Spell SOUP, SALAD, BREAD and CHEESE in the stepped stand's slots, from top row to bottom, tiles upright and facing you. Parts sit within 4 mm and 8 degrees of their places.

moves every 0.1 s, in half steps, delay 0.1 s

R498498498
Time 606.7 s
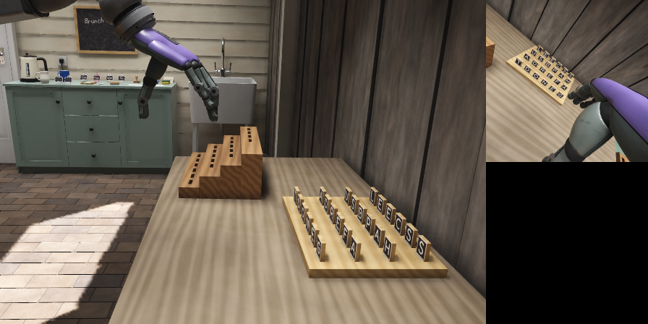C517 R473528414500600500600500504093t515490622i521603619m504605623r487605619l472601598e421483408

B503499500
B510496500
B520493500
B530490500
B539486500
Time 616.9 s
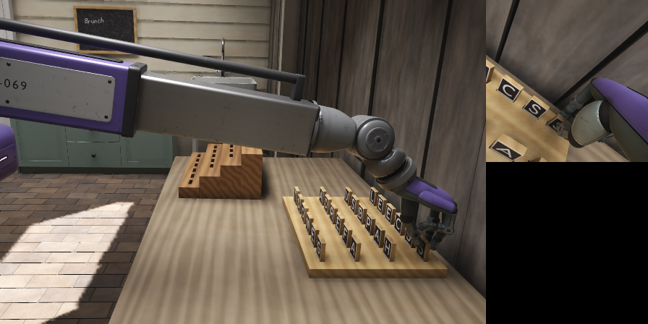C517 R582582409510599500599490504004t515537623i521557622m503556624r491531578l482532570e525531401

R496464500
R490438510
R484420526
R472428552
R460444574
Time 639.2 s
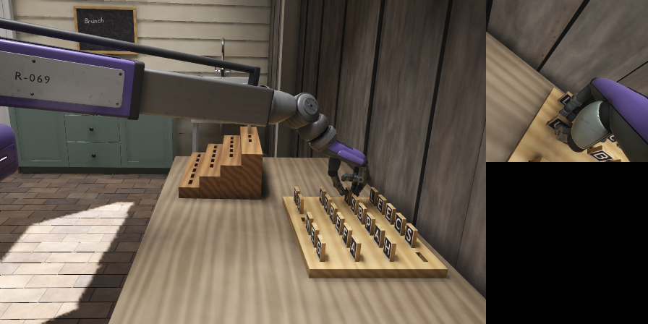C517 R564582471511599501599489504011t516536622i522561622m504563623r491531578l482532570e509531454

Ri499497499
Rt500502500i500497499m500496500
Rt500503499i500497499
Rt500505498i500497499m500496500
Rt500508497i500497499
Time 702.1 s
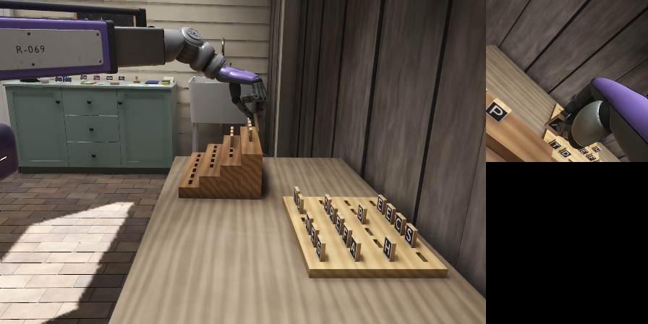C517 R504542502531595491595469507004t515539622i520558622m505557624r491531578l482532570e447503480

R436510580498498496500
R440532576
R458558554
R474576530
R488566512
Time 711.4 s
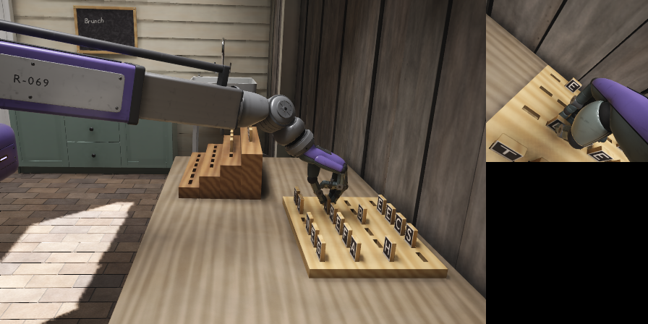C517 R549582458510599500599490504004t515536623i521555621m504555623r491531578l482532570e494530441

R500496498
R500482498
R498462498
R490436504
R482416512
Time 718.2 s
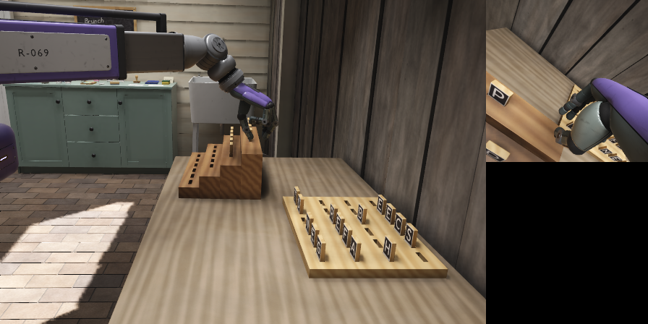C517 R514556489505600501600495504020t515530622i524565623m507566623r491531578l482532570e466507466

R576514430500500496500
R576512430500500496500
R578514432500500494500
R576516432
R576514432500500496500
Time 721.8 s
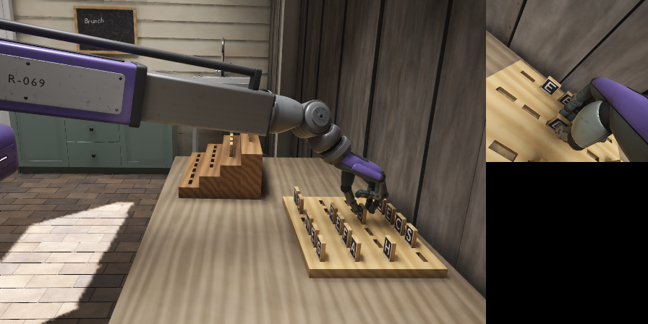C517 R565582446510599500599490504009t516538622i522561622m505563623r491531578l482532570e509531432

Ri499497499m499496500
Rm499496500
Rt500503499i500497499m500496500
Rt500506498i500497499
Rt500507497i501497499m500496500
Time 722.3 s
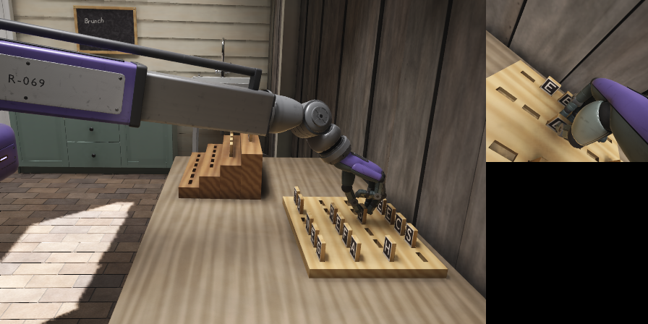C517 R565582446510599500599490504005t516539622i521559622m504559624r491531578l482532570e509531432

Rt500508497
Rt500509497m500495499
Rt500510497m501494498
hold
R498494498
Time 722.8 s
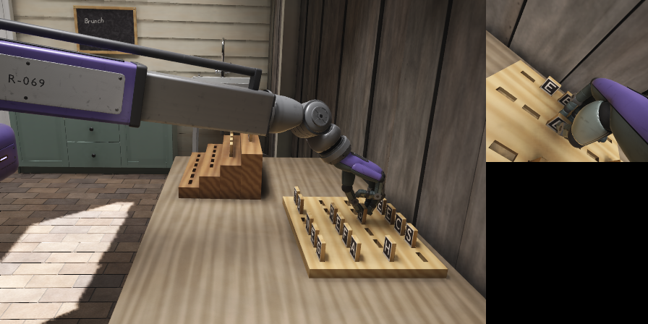C517 R565582446510599500599490504004t516540622i522559622m504558625r491531578l482532570e509531432

R498480498
R498462498
R498434500
R494412506
R480406522
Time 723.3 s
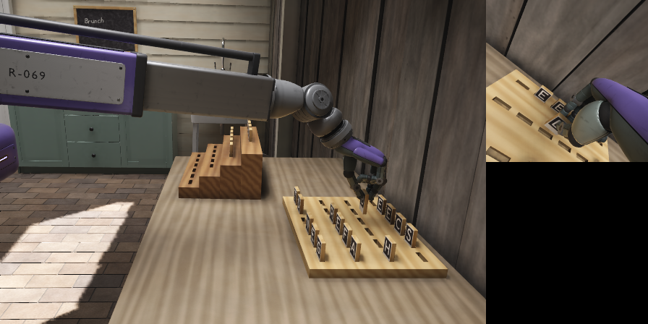C517 R564567447510599500599490504004t516540622i522560622m504558625r491531578l482532570e509520432

R466410538
R454422554500500498500
R444436566
R438452574500498498500
R434464578500498496500
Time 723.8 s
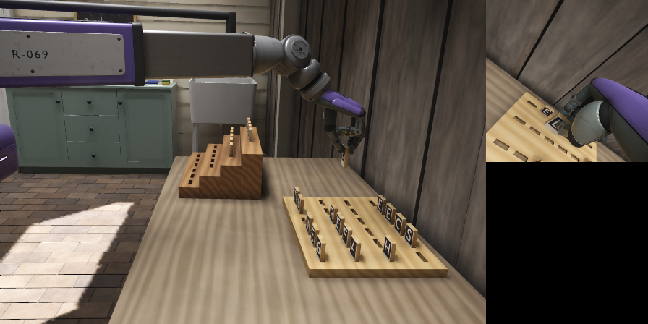C517 R551550465512599500599488504004t516540622i522560622m504558625r491531578l482532570e497504445

R432474580498500496500
R430480582498500496500
R432484584498498494500
R432486582498498494500
R432488582498500494500
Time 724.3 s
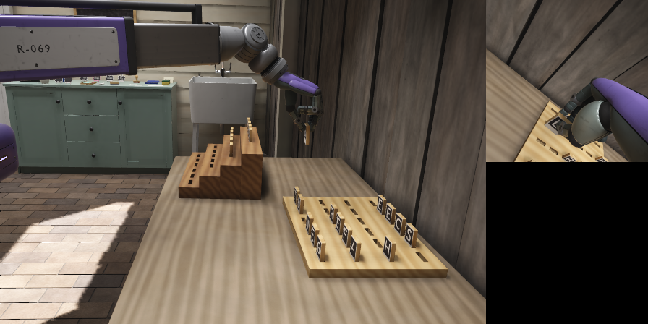C517 R534545485517598498598483505004t516540622i522560622m504558625r491531578l482532570e479501465

R432488582498500494500
R430486584496498494500
R430486582496498494500
R430486584498498492500
R432486582498498492500
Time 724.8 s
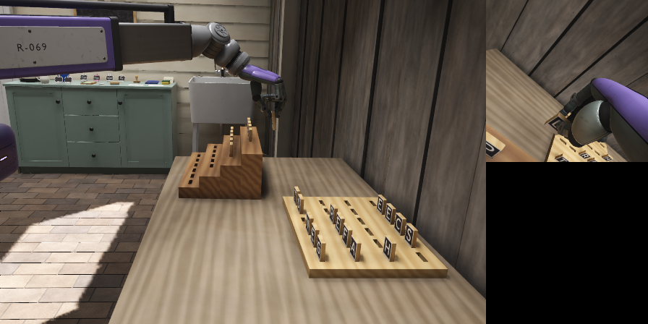C517 R514542511525597494597476507004t516540622i522560622m504558625r491531578l482532570e461501486

R434486582498500494500
R432486584498500494500
R432488582498498494500
R430490582498498494500
R432496582498500496500
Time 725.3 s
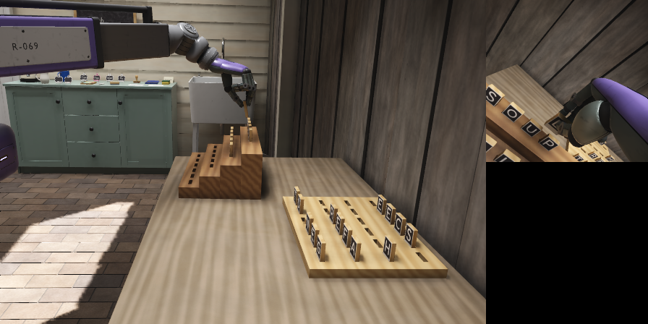C517 R497539531530595492595470508004t516540622i522560622m504558625r491531578l482532570e444500507

R434502582498500496500
R434514580
R436530576500498498500
R446552566
R458572552
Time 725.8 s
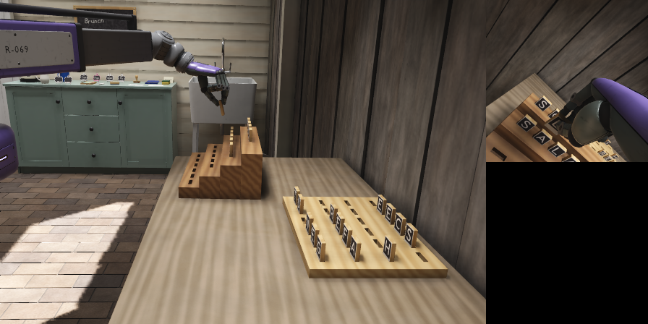C517 R480546553533594491594468509004t516540622i522560622m504558625r491531578l482532570e429507527

R476586530
R490588512
R498570500
R500548498
R500522496
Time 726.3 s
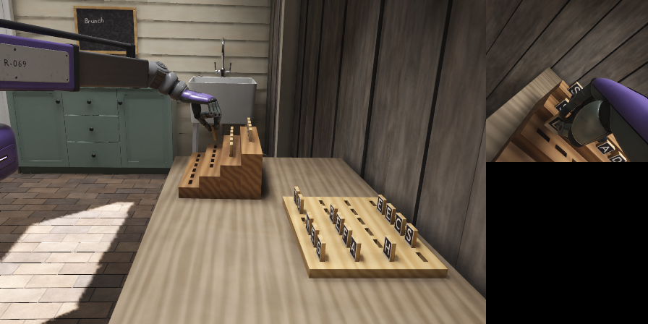C517 R477566557533594491594468509004t516540622i522560622m504558625r491531578l482532570e426524531

hold
hold
hold
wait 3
R502498498
hold
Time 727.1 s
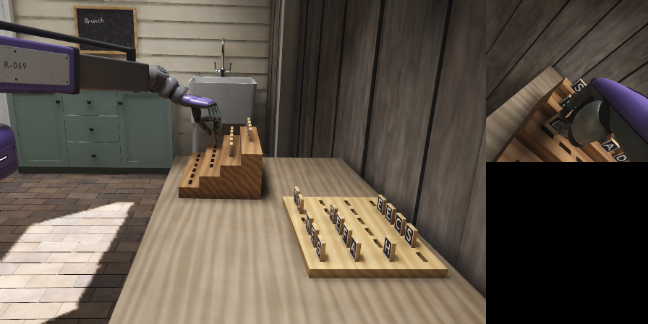C517 R477567557533594492594468509004t516540622i522560622m504558625r491531578l482532570e426525531

hold
hold
R496504498492498498500
R494510500488496496500
R496510500492496496500
R498506498
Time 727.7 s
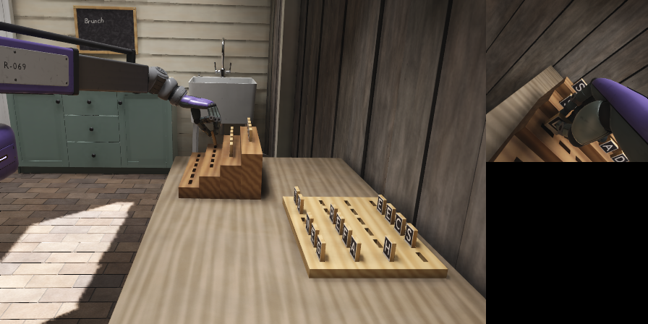C517 R476569557535593487593467513004t516540622i522560622m504558625r491531578l482532570e425527532

R498502500500500500500
R496500502
R494500502
R496500502500500502500
R506502498506502514500
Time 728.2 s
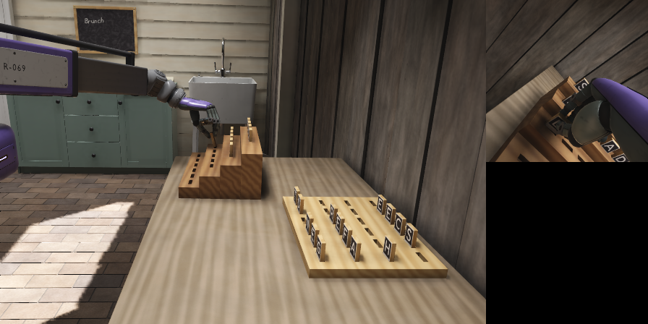C517 R475570558535593487593467513004t516540622i522560622m504558624r491531578l482532570e425528533

R516504494512502526500
R520508488516502530500
R518510486516502528500
R512506490510500516500t498500499i498497499m500497498
R504500496504500506500m499497498
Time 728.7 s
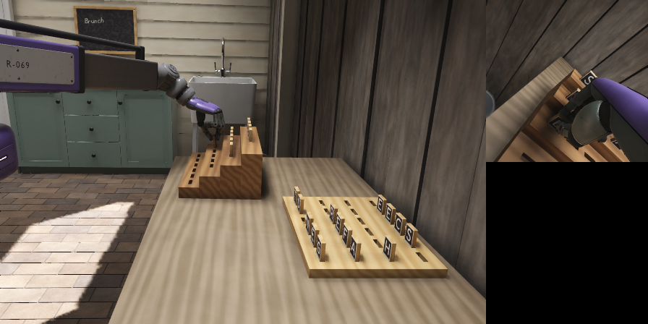C517 R479572556513599497599487509004t516539622i522559622m504558624r491531578l482532570e435523528

Rm499496498
Rt498504498i499497499m500494497
Rt498494499i499504500m499504500
Rt499494499i499503500m500504500
Rt500493499i500503500m501504500
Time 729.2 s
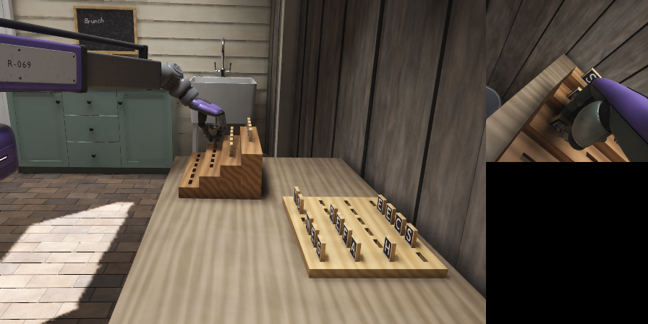C517 R479572556513599497599488508009t513535622i520560621m503558623r491531578l482532570e436523528

Rt500494500i501503501m501504500
Rt500497501i501498500
Rt500500501
hold
Ri500498500
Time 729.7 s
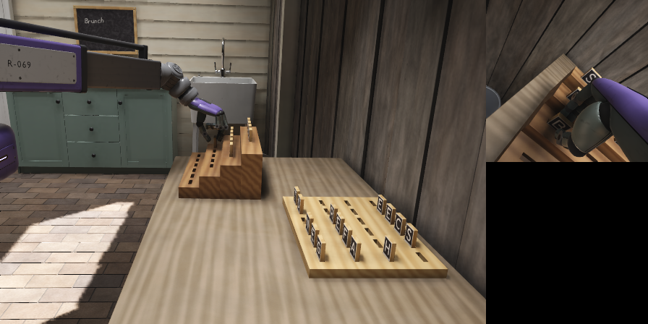C517 R479572556513599497599488508017t513529622i521560621m504563623r491531578l482532570e436523528

Ri500498500
Ri500499500
Ri500501501
hold
Ri500503501
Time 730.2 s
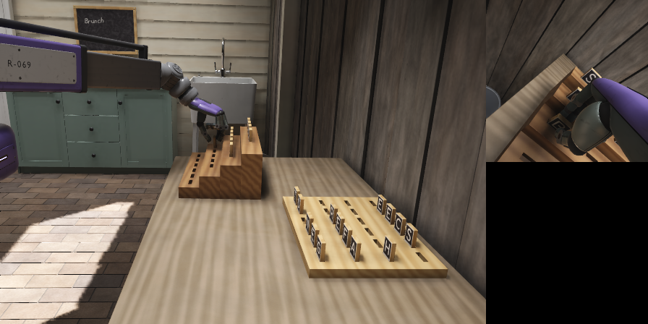C517 R479572556513599497599488508017t513530622i521560622m504563623r491531578l482532570e436523528

R500496498t502500500i503505501m503502500
R500482498i503505501
R500462496
R506436488
R514418476
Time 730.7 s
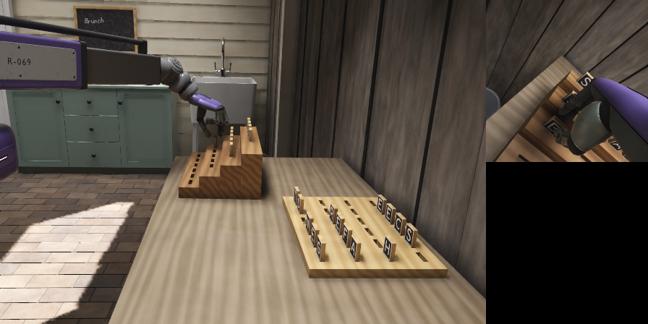C517 R480562555513599498599488508020t515530622i524565623m507565623r491531578l482532570e436516527

R528420456
R540432436
R550450420
R552468414
R556482410
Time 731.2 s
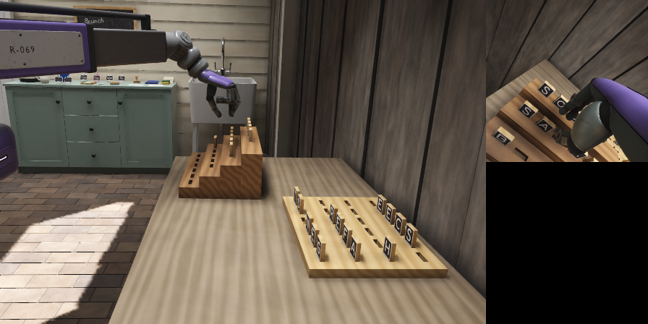C517 R492548535512599498599488509020t515530622i524565623m507565623r491531578l482532570e445503510

R558492408502502500500
R558500408
R558504408500502500500
R558504408500502500500
R556504408
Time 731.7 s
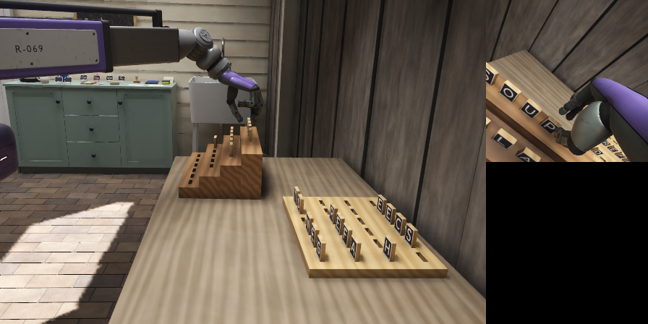C517 R506549513512599499599488507020t515530622i524565623m507565623r491531578l482532570e458503488

R556504408500502500500
R558504408502502500500
R558504408
R556504408500502500500
R556504408500502500500
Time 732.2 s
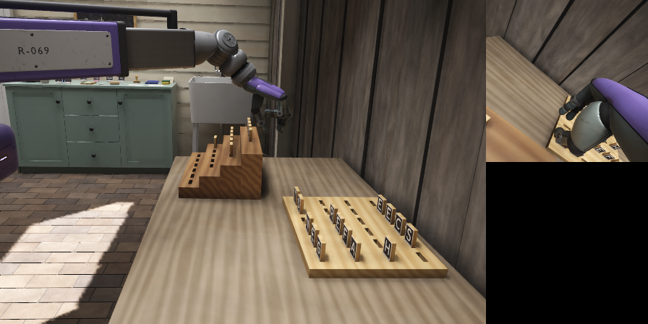C517 R522551489511599500599489506020t515530622i524565623m507565623r491531578l482532570e471504466

R556504408500502500500
R556506410500502500500
R556510410
R556518410
R554526412502502500500
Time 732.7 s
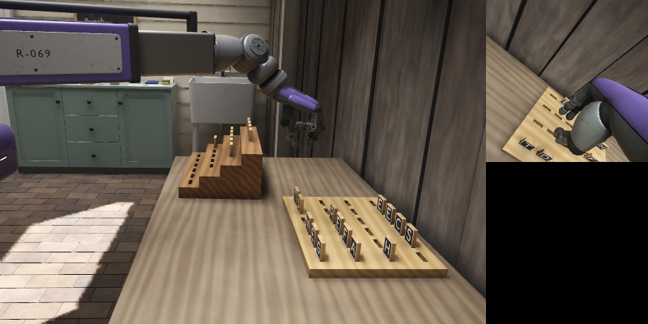C517 R538554464510599500599490505020t515530622i524565623m507565623r491531578l482532570e484507446

R550538416
R546552424
R536568440
R524574456
R512562476
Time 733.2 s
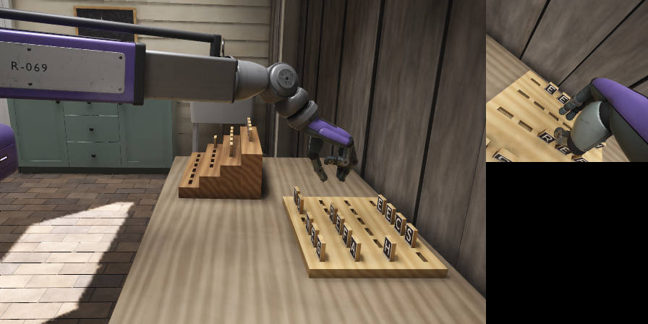C517 R549570447510599501599490504020t515530622i524565623m507565623r491531578l482532570e494520431

R504544490
R500520496
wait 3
R498498498
hold
R496498498
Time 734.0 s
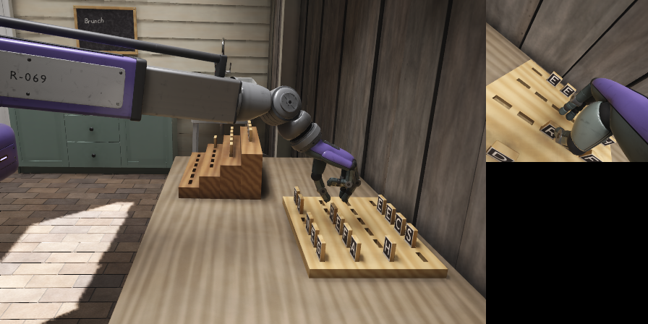C517 R550576446510599501599490504020t515530622i524565623m507565623r491531578l482532570e494525430

hold
hold
hold
R500512498
R500526496
R498528496
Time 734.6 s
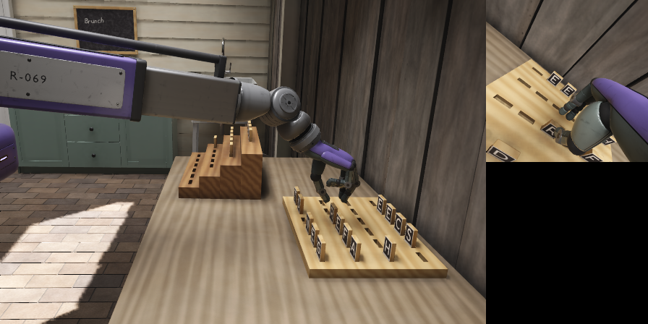C517 R550578446510599500599490504020t515530622i524565623m507565623r491531578l482532570e494528430

R498520498
R498510498
hold
hold
hold
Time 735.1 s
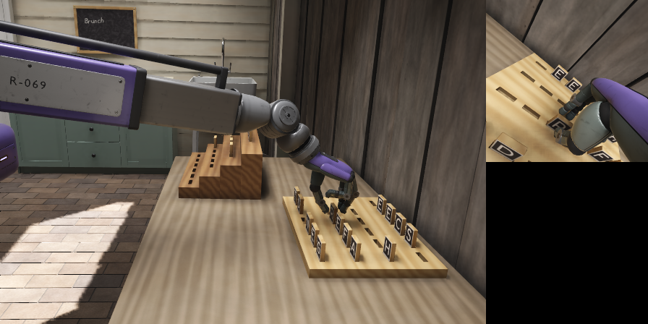C517 R550582445510599501599490504020t515530622i524565623m507565623r491531578l482532570e494531430

Rt501508500i498495499m498497500
hold
Rt501508500m498497500
Ri499497499m499496500
Ri500497499
Rt500502500i500497499m500496500
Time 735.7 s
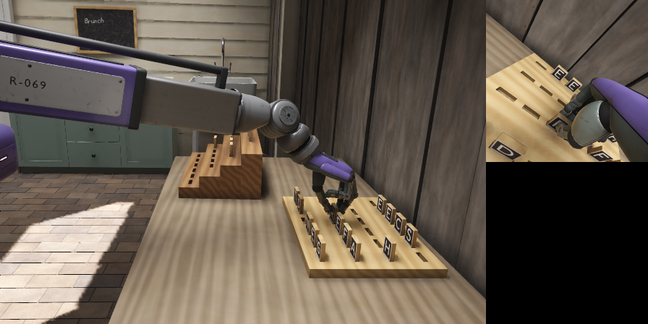C517 R550582445510599501599490504007t516538622i521560622m504560623r491531578l482532570e494531430

Rt500504499i500497500m500496500
Rt500506497i500497499m500496499
Rt499507497m500495499
Rt499508497i499497499m500494498
Rt499510497m500494498
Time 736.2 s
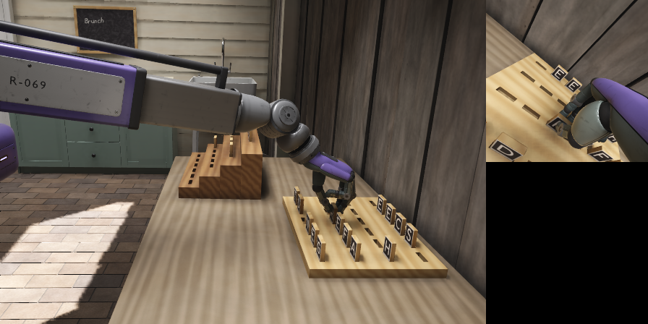C517 R550582445510599501599490504004t516539622i521559622m504557624r491531578l482532570e494531430

Rt499512496m500492497
R498494498
R500480498
R498462500
R494434506
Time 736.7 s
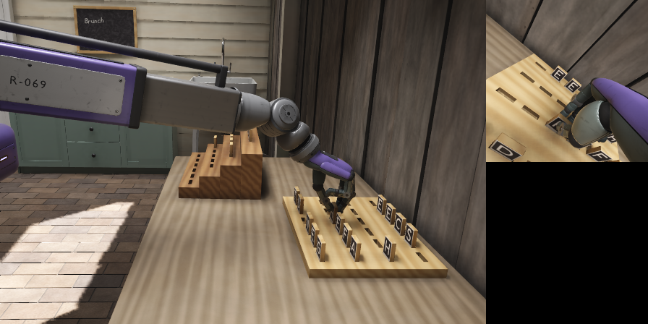C517 R550580445510599501599490504003t515540622i521559622m503557624r491531578l482532570e494527430

R486412514
R474406532
R460414550498500498500
R450428566
R442442574500498498500
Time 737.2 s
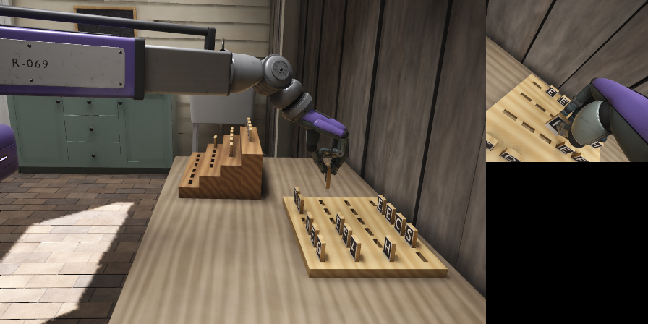C517 R543558454511599500599489504003t515540622i521560622m503557624r491531578l482532570e486509440

R438456580498498496500
R436464582498500494500
R434472586498500494500
R434476586498498494500
R434478586498498494500
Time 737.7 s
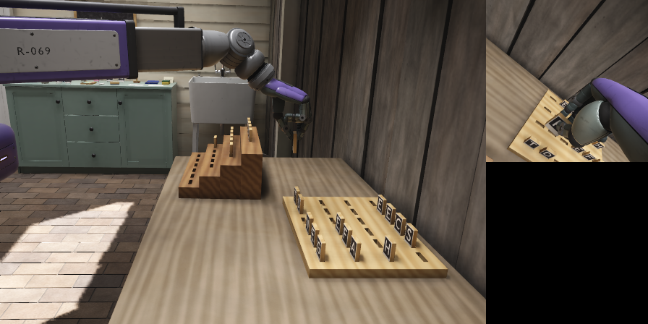C517 R526548477516599498599484505003t515540622i521560622m503557624r491531578l482532570e470503459

R434480586498498492500
R434480588496498492500
R434480586496500492500
R434480586496500492500
R434480586498498492500
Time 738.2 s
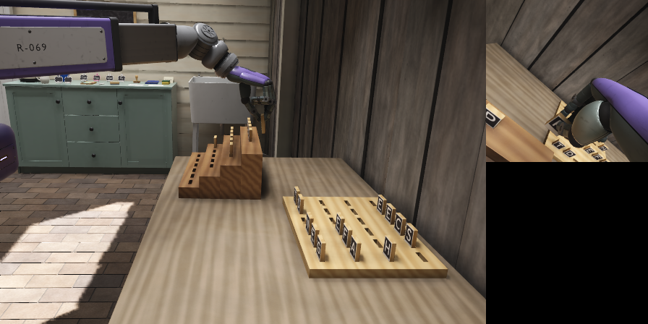C517 R509543501524597494597477506003t515540622i521560622m503557624r491531578l482532570e452501481

R434480588498498494500
R434482586498498494500
R434488586498498494500
R434496588498498494500
R436510586498500496500
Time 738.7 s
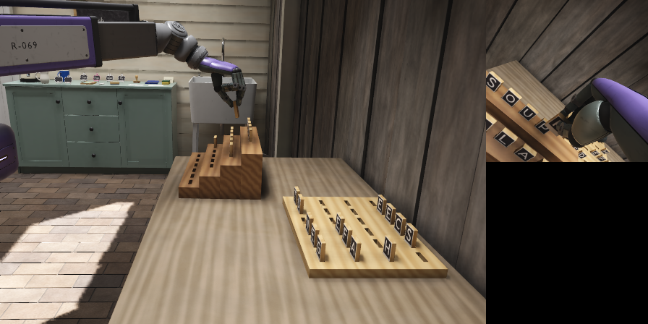C517 R489539528531595492595470508003t515540622i521560622m503557624r491531578l482532570e436500503

R438526582498500496500
R448552568
R460576550
R478590528500498500500
R492592510
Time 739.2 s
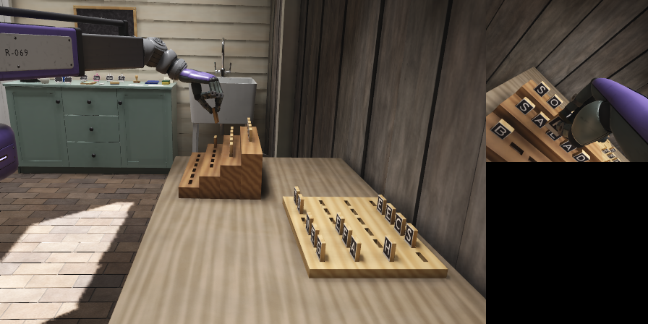C517 R477552544533594491594468509003t516540622i521560622m503557624r491531578l482532570e426515519

R498574500
R500550498
R500522496
hold
R500498498
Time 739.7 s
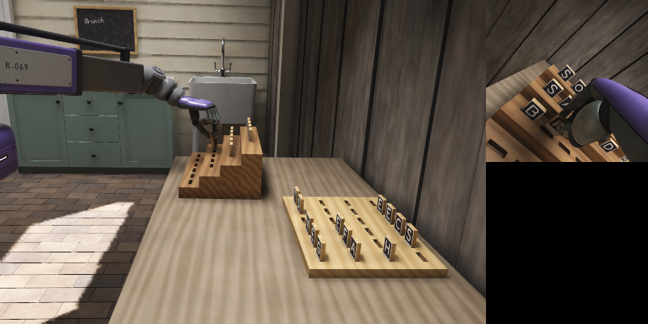C517 R477567544533594491594468509003t516540622i521560622m503557624r491531578l482532570e425525519

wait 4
R502498498
hold
hold
hold
R500504498496490500500
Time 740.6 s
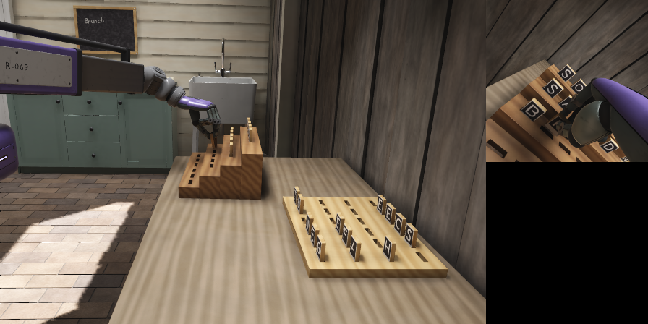C517 R477567545533594491594468509003t516540622i521560622m503557624r491531578l482532570e426525519

R498512498490480498500
R498510496492484498500
R500506498
R498502500
R496500502
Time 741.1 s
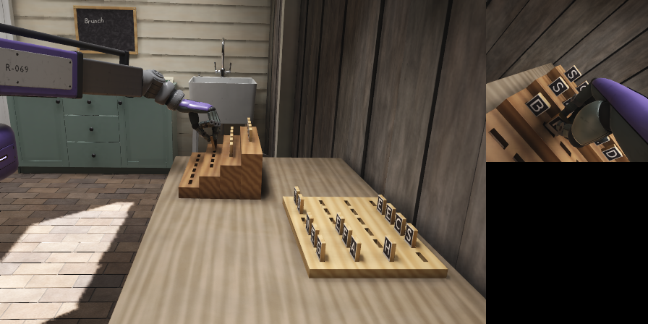C517 R477570545535593489592468520003t516540622i521560622m503557624r491531578l482532570e425527517

R494498502
R496500502502500502500
R506502498506502514500
R516504492512502526500t497501500i501497500m501499499
R520508488516502530500t497501499
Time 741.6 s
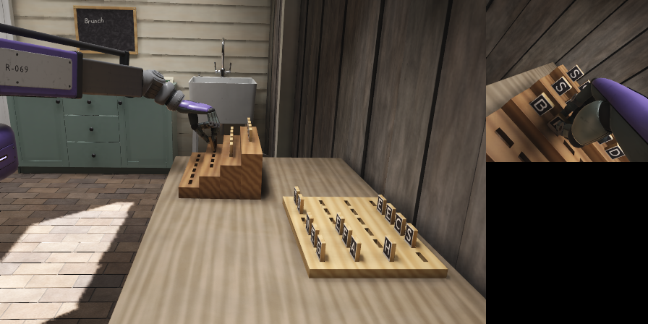C517 R477570545528596492595474518003t516539622i521560622m503556624r491531578l482532570e429525516

R516510488516502528500t497502498m501499499
R510508492510500516500t498505498i500495499
R504500496504500506500t499507497i500494499m501497498
Rt500510497m501496498
hold
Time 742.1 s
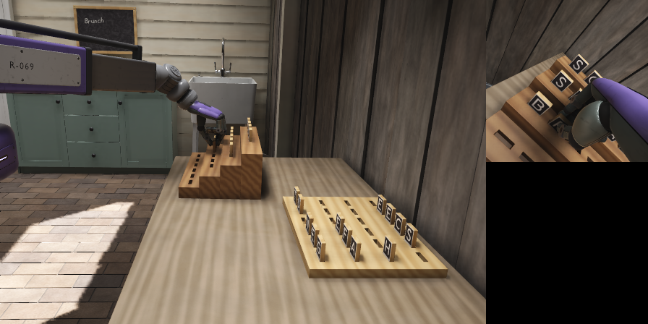C517 R479572544512599501598488516004t514538622i522558622m505556623r491531578l482532570e436523512

Rt498492500i500503501m500504500
Rt498493499
Rt499494499i499503501
Rt499493500i499503501m500504500
Rt499497500i499503501m499504500
